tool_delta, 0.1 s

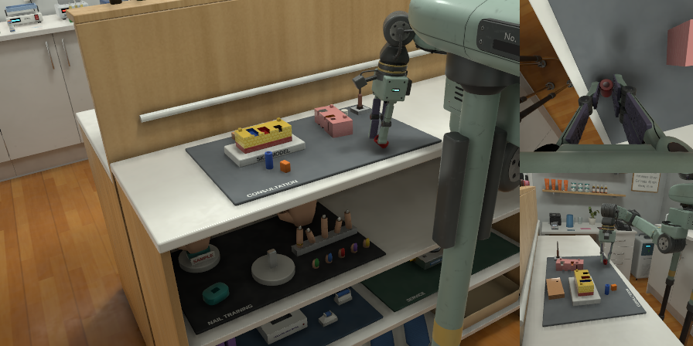R 251 475 1092, -13 99 -1, -11 0 99, 21. Base. Camera 525, -4 45 89, 100 8 0

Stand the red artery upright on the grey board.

R505500505499466500494 B500500500
